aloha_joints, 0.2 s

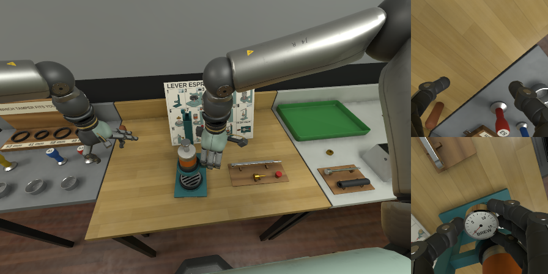R joints 118 22 -115 115 -67 18 25, 456 -78 173, -1 0 -100, -92 39 1, 39, tips 0 -27 144, 23 18 145, 0 29 147, -23 20 145. L joints 120 44 -130 101 -67 15 93, 547 304 147, 3 1 -100, -64 77 -1, 74, tips 0 47 145, 23 -102 129, 0 -45 146, -23 -101 131. Torso joints 778. Base. Camera 135 -9 643, 66 -9 -74, -13 -99 0
[2.095, 0.768, -2.272, 1.770, -1.171, 0.266, 1.623, 0.59, 0.000, 0.047, 0.145, 0.023, -0.102, 0.129, 0.000, -0.045, 0.146, -0.023, -0.101, 0.131, 2.058, 0.384, -1.999, 2.011, -1.168, 0.312, 0.428, 0.31, 0.000, -0.027, 0.144, 0.023, 0.018, 0.145, 0.000, 0.029, 0.147, -0.023, 0.020, 0.145, 0.778, 0.000, 0.000, 0.000]

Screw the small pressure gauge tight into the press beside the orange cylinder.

[2.094, 0.767, -2.273, 1.769, -1.171, 0.266, 1.623, 0.59, 0.000, 0.047, 0.145, 0.023, -0.103, 0.129, 0.000, -0.046, 0.146, -0.023, -0.103, 0.128, 2.024, 0.397, -1.956, 2.007, -1.211, 0.298, 0.786, 0.20, 0.000, -0.024, 0.144, 0.023, 0.019, 0.145, 0.000, 0.026, 0.146, -0.023, 0.020, 0.146, 0.778, 0.000, 0.000, 0.000]
